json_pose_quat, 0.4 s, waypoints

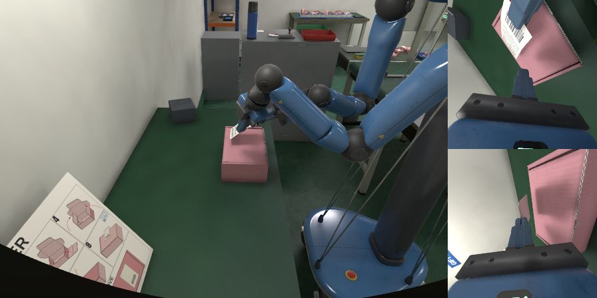R 532 -6 173, 91 0 -42, -42 0 -91, 0. L 586 80 186, 30 -36 -88, -56 68 -47, 0. Base. Camera 591 887 648, 5 -83 -56, -100 -6 -1
{"right": {"position": [0.532, -0.006, 0.173], "rotation": [0.380, -0.596, 0.596, -0.381], "gripper": 0.000}, "left": {"position": [0.586, 0.080, 0.186], "rotation": [0.084, -0.330, 0.913, -0.226], "gripper": 0.000}, "base": [0.000, 0.000, 0.000]}

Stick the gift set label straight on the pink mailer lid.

{"right": {"position": [0.526, -0.009, 0.118], "rotation": [0.382, -0.599, 0.593, -0.379]}, "left": {"position": [0.607, 0.016, 0.137], "rotation": [0.084, -0.337, 0.910, -0.226]}}
